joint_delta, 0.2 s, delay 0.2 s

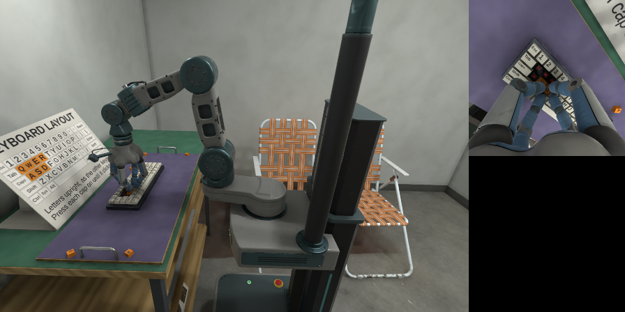R joints 9 -7 3 119 0 58 87, 535 -42 61, 0 0 -100, 1 -100 0, 17, tips 0 -18 158, 19 0 157, 0 18 157, -17 0 157. Torso joints 531. Base. Camera 161 675 529, 1 -90 -43, -100 -2 2

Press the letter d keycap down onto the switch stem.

R500500497497500506500519t500490499i509500500m500509500r489500500 B500500500
